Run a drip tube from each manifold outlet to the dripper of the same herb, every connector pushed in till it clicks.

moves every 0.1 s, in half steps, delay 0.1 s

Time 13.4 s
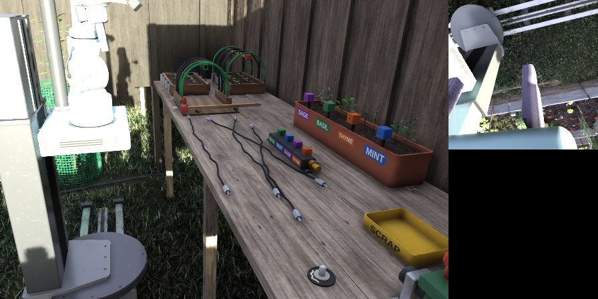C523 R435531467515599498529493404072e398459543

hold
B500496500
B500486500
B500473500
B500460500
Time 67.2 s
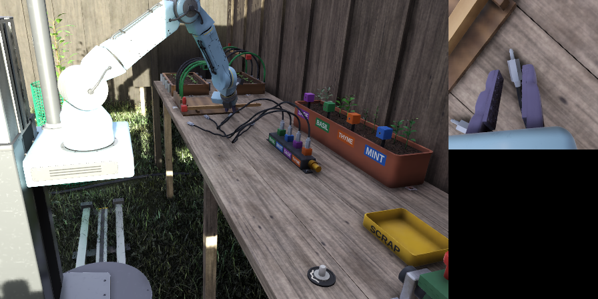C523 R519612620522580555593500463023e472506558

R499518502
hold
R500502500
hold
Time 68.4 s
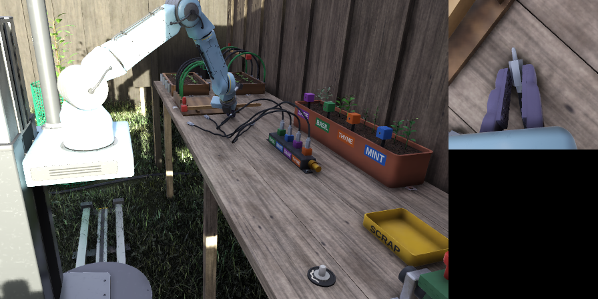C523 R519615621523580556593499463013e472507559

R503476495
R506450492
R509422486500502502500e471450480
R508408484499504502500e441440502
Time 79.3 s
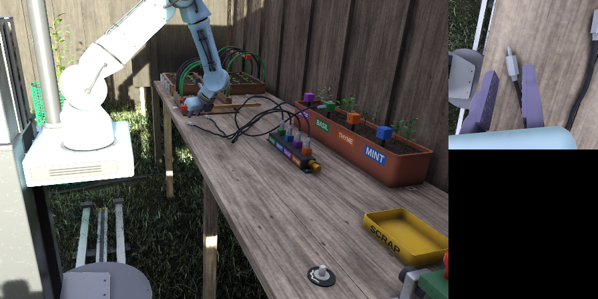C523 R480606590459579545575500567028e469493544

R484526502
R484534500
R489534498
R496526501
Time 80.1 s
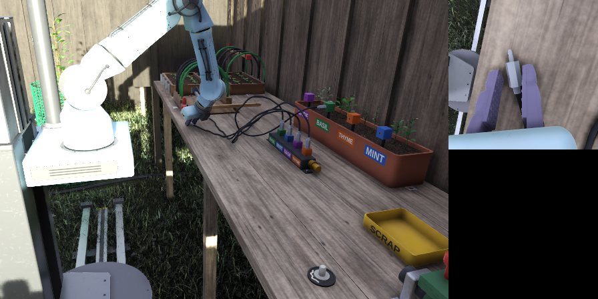C523 R477615591459579545575500567023e474498546

R500500500502500500477
hold
R500500500500500500500
R500500500
hold
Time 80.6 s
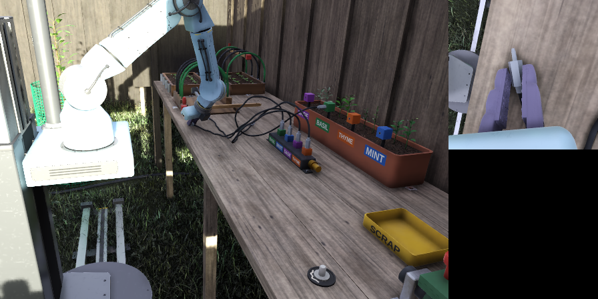C523 R477615591459579546575500567014e474498546

hold
hold
hold
R502476493
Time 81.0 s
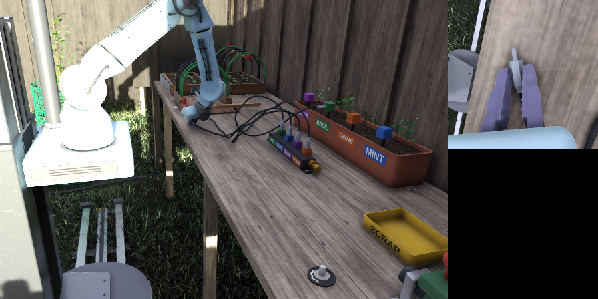C523 R477615591459579546575500567013e474498546

R503448487
R505416478498502500500
R508394471496504499500
R512384462493508498500
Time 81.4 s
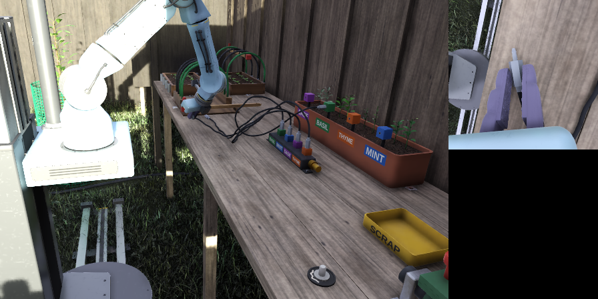C523 R478601587460579546575500566013e464486540

R514384454489514498500
R519396442485520497500
R524408430483528496500
R530420419480536494500
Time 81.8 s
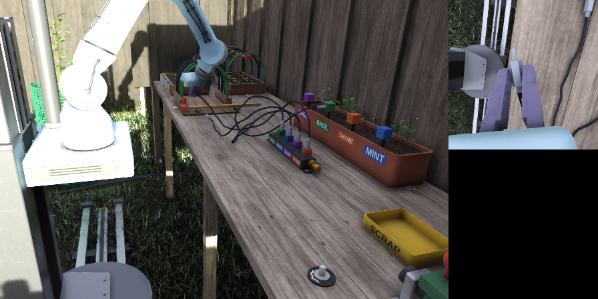C523 R482577576467584543583504556013e447471529

R532436410478540493500
R534452403477544491500
R537464399481546490500
R540476394483546490500
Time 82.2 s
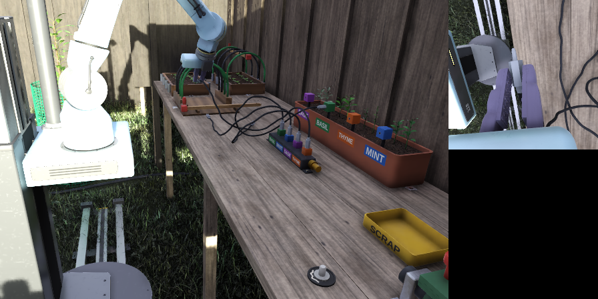C523 R487565558482591537595506531013e436465521

R541484389485548489500
R540488392487548487500
R542490391488548486500
R544490391492550485500
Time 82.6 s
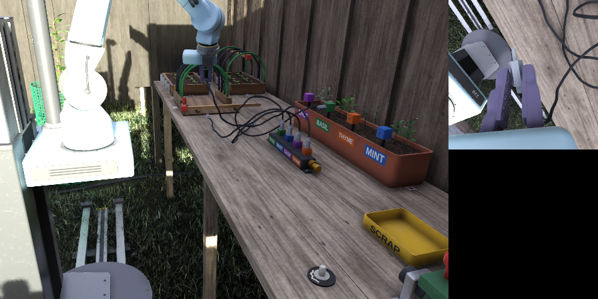C523 R497560532504596529600498490013e428461512

R549490394494550485500
R558490398496548482500
R570492405500548482500
R584494422502548481500
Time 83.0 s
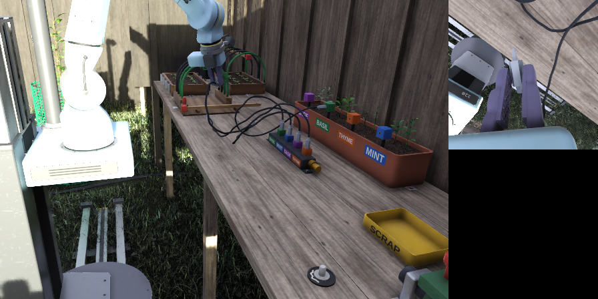C523 R508558509525595520589486455013e430461509

R598496437504548481500
R610500461507546480500
R617504480509544477500
R621506500511542477500
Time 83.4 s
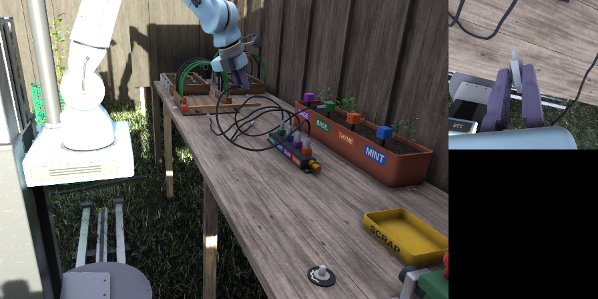C523 R529557496544589511564478427013e444466512

R621506516511538479500
R621510526512534481500
R623516532512528483500
R623524534509520486500
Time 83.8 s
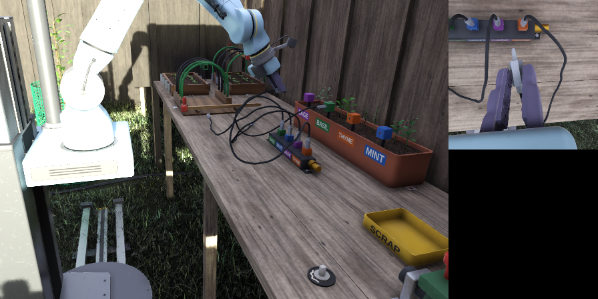C523 R556559498558581503537476410013e461476519

R619536533506512490500
R606558532502506493500
R591576528
R574578526
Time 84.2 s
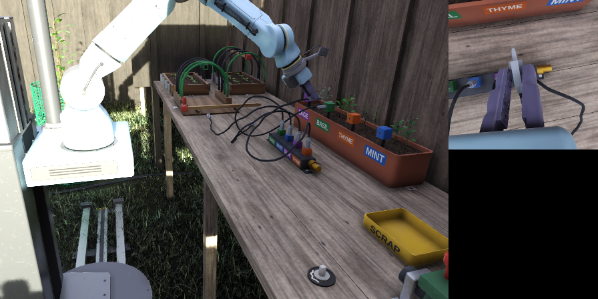C523 R580569503563577500528477407013e479494525

R564570526502498500500
R555548524
R548524519
R534508514
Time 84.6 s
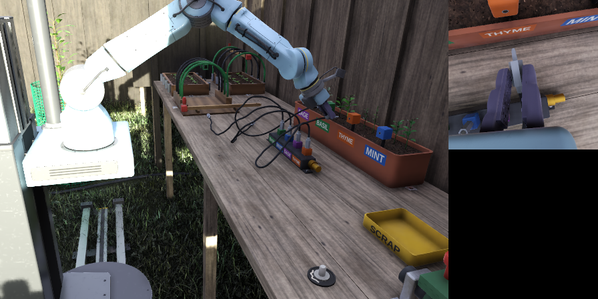C523 R592581507564577501528478406013e488505527

R521504511
R510502506
hold
hold
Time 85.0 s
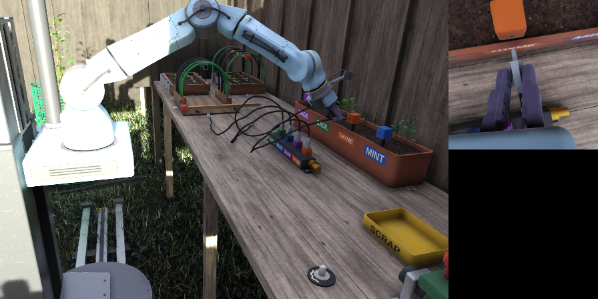C523 R597582509564577501528478407013e491511528

hold
hold
hold
hold
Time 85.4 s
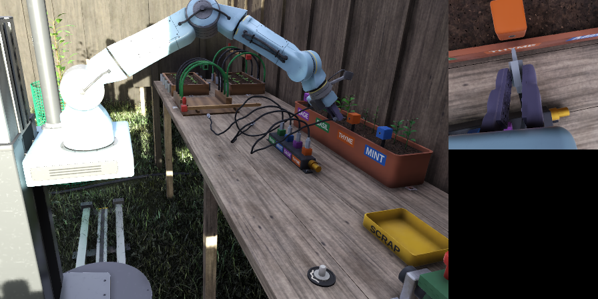C523 R597582509564577501528478407013e491511528

hold
hold
hold
hold
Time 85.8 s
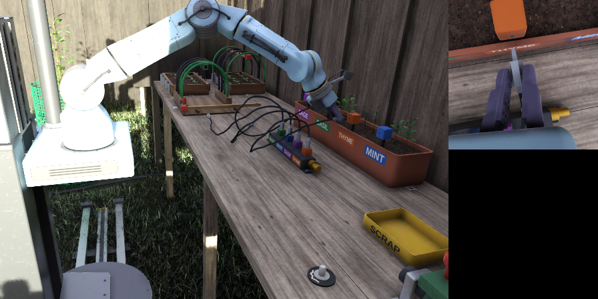C523 R597582509564577501528478407013e491511528

hold
hold
hold
R506500501
R513502501
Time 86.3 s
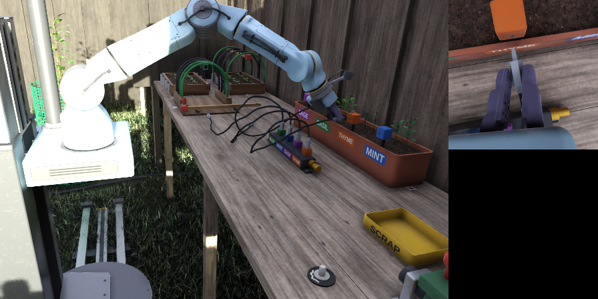C523 R597582509564577501528478407013e491511528

R513502501
R509500502
R511498504
R514500505
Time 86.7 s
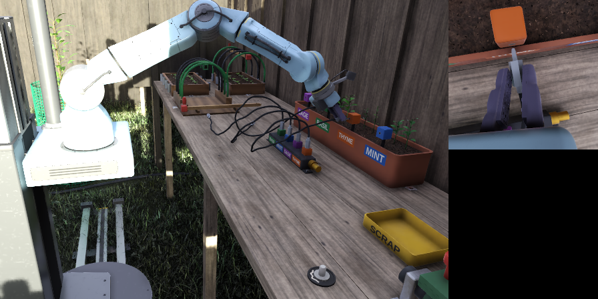C523 R600582509564577501528478407013e492514528

R514500505
R516498506500500498500
R518498508501498496500
R521498509
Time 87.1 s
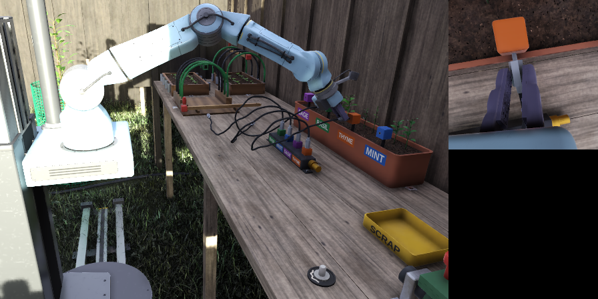C523 R602583510563577501529478407013e494517528

R523496511501500496500
R524496513502500493500
R519496512502500493500
R517496510
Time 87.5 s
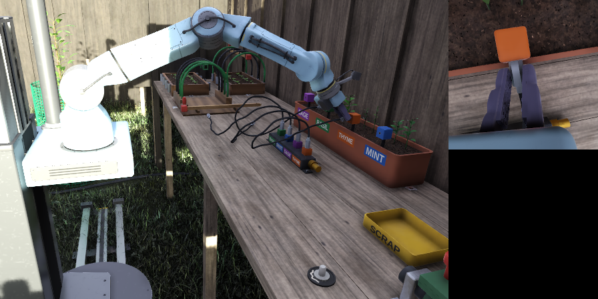C523 R604583511563577501529478407013e495519528

R510498506501500496500
R504498501500500498500
R500500498500500500500
R497500497
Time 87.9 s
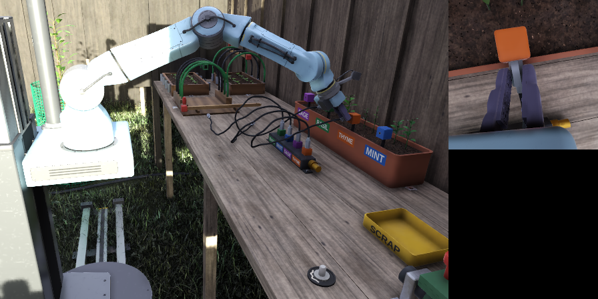C523 R604583511564577501529478407013e495518528

hold
R498500499499500502500
hold
hold
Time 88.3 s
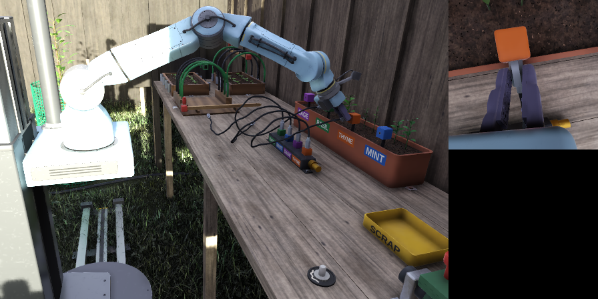C523 R604583511563577501529478407013e495518528

R500500498500500500515
R500500500
hold
R502498500
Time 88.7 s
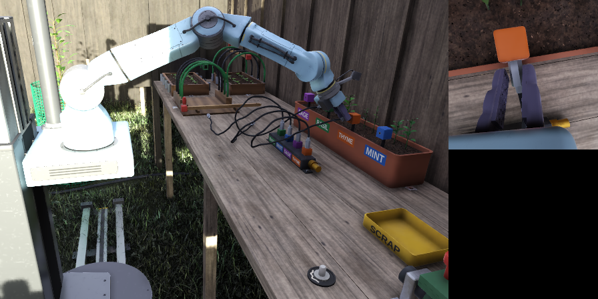C523 R604583511563577501529478407028e495519528

R501498498
hold
hold
hold
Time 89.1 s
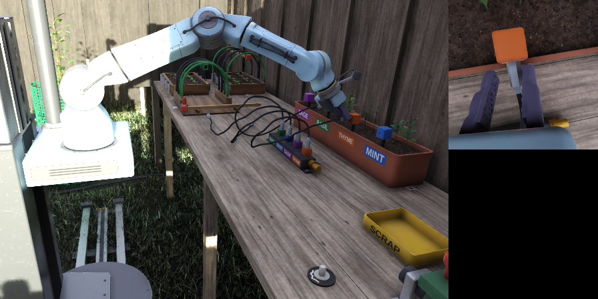C523 R604582510563577501529478407028e495519528

R482480500
R462458503
R439432521500498500500
R426426544499496502500
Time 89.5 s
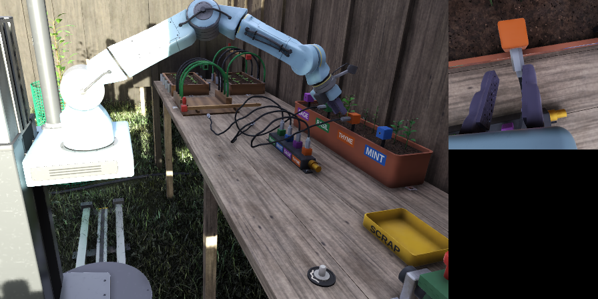C523 R597574512563577502529478407028e488508530

R419430565498490507500
R416446580498484511500
R416466588497476515500
R413478591496468517500
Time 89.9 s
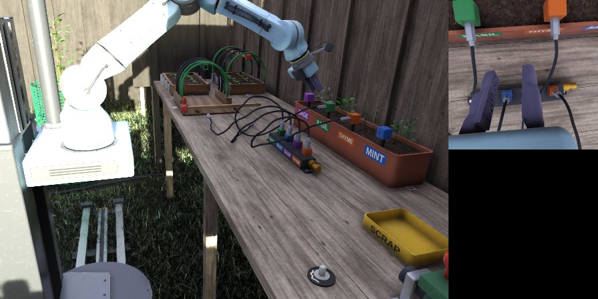C523 R581562526559580506539479410028e476495537

R411488593498462517500
R411494591498460517500
R410498596500456518500
R411500593502456518500
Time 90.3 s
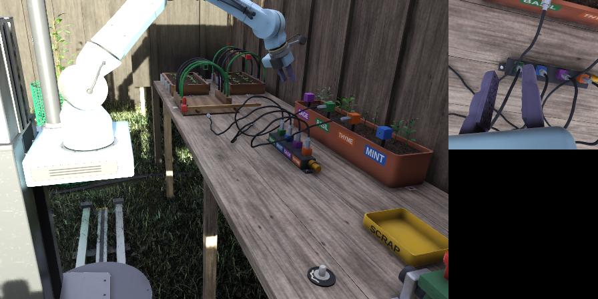C523 R562560546545587520565483426028e464485540

R413502593504456516500
R411502593507456511500
R409502594509454510500
R409498594511454510500
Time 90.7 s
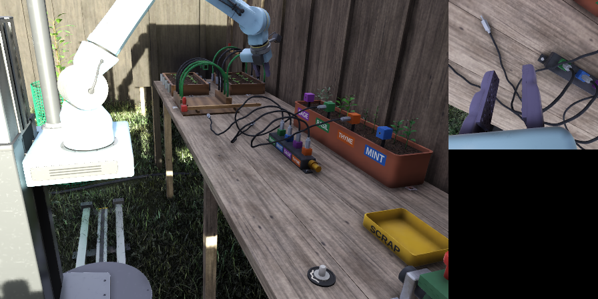C523 R541560569525589538589495455028e455478539

R413500591512456507500
R411502593516456506500
R411510591517456504500
R414522588519458502500
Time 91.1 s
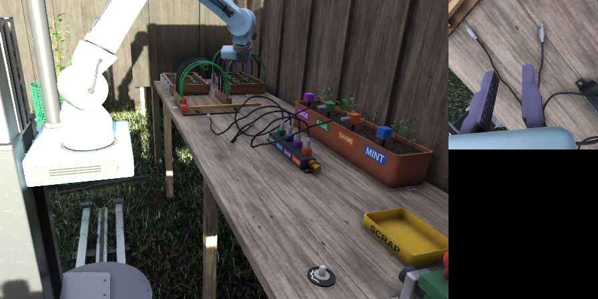C523 R524560587509586551598501482028e452476538

R420542585519460502500
R428560577519464502500
R438582566518470500500
R449598553516478498500
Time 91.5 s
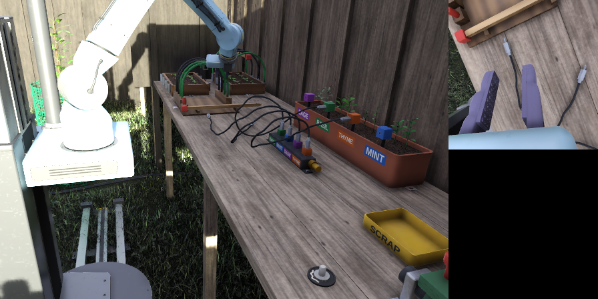C523 R506574607491577563599501513028e457481542

R460612540510486500500
R471616532506492501500
R480598521e542558531
R487578513
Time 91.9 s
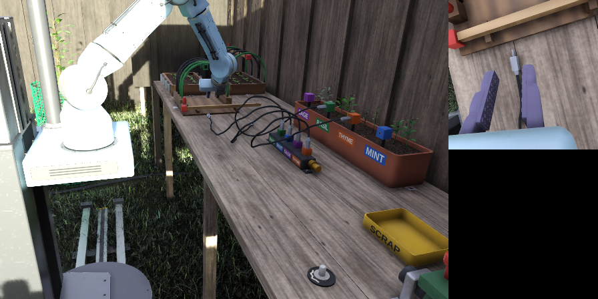C523 R499597614487573566598500520028e468494548

R488556511
R494536508
R499518502
hold
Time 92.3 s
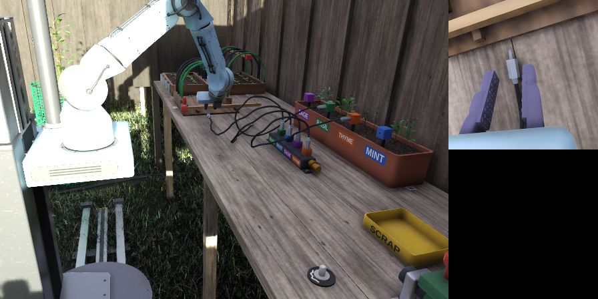C523 R497606616487574566598500520028e471499551

hold
hold
R493512504504498501495
R487524507509498502500
R487530507509498502500
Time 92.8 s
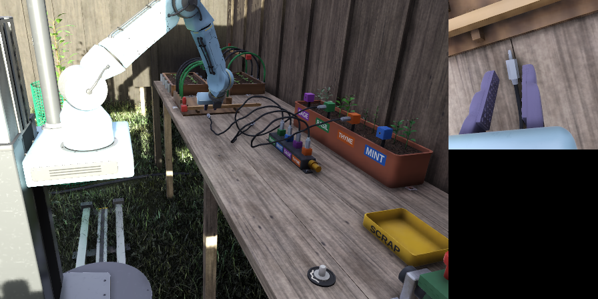C523 R496608616486572568598500521023e474502551

R491530504
R497524503502500500500
R500518500
R500508500
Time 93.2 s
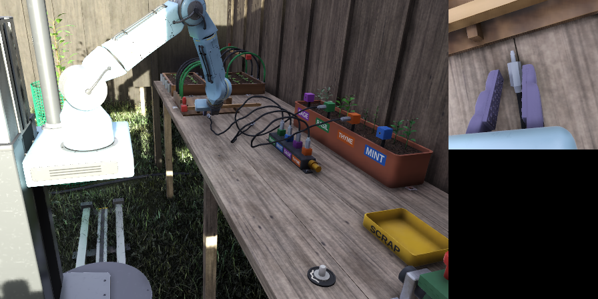C523 R495614617485570570598500521023e477506551

hold
hold
R500500500500500500477
hold
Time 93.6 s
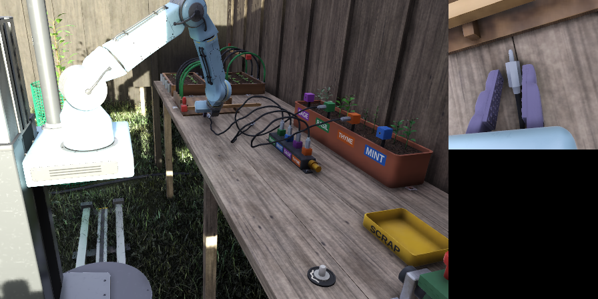C523 R495614617485570570598500521023e477506551

hold
hold
hold
hold
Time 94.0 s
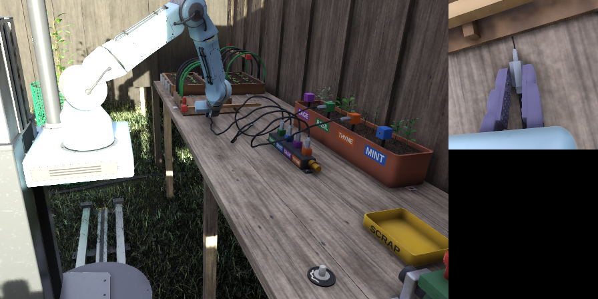C523 R495614617485570570598500521013e477506551

hold
hold
R498478490
R495454479
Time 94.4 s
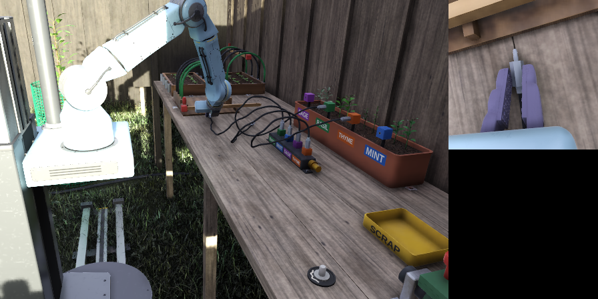C523 R495614617485570570598500521013e477506551

R494422465
R493400454
R493390444496504501500
R494392440494506501500
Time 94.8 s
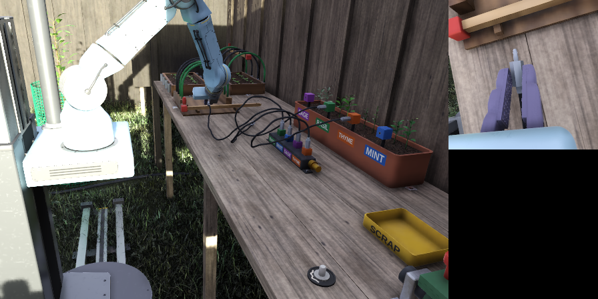C523 R493592607486570570598500519013e466488541

R498402433492508500500
R502410421489512498500
R509420409485516499500
R515432400484520500500
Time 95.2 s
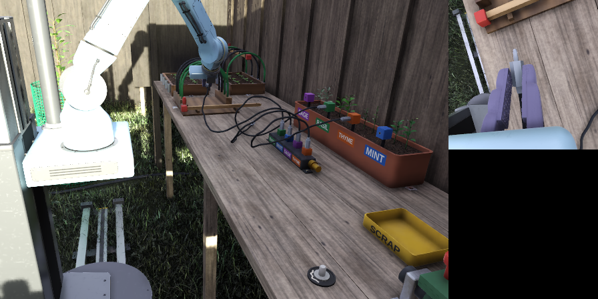C523 R493574593491574566599500512013e454475532

R521448392483524498500
R524460385481526496500
R527476382481528496500
R531488381483530496500
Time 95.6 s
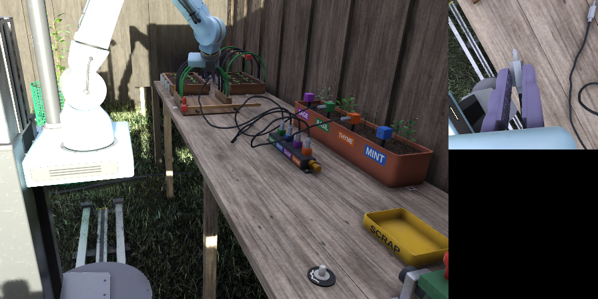C523 R498563566505583555600499492013e437465519

R535492379482532494500
R534494377484532494500
R533494379486532493500
R535494379486532491500
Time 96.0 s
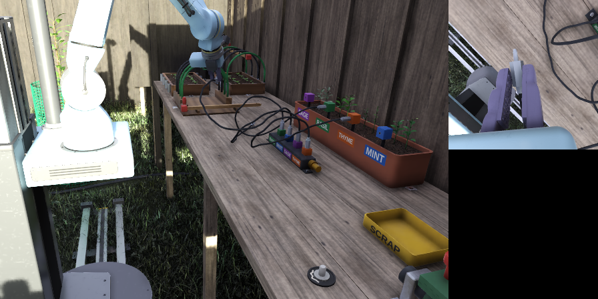C523 R504561542519588544596494472013e433463514

R533494381487532489500
R535494379489532488500
R533492379491530488500
R533492379491530488500
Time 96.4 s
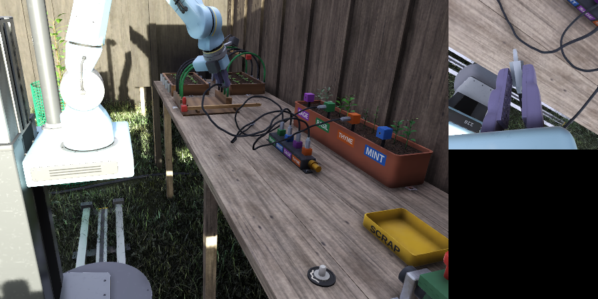C523 R511559512537589528584482449013e430461507

R533492381493532487500
R537492380494532485500
R544492383494530483500
R554494390496530482500
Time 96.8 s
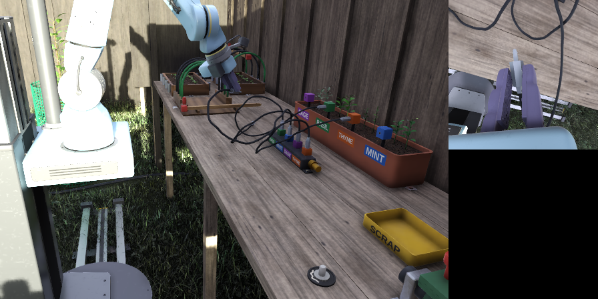C523 R518558489549586515570472434013e432462504

R571496401497530480500
R588498413497530480500
R604500438500528482500
R617502464500524482500
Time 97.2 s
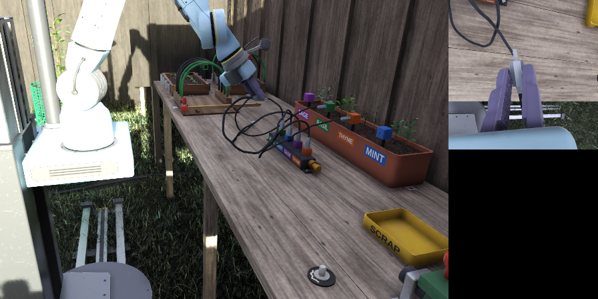C523 R534557468562578501548462421013e443466500

R623504489500520482500
R627508507500516484500
R624512520501512487500
R623516526502510489500
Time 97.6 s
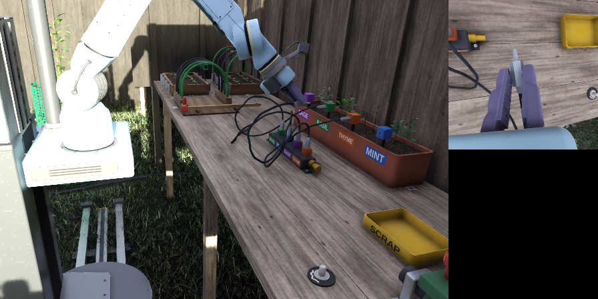C523 R563559465571570490531457415013e466478502

R624524530502506491500
R618536529501504496500
R603556527
R589576528
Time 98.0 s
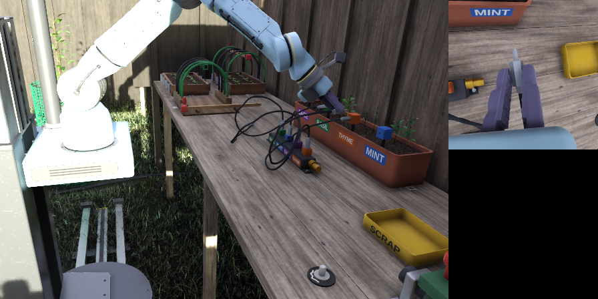C523 R585566469573568488526457414013e480491507

R574578526
R563566524
R555544524
R548524521
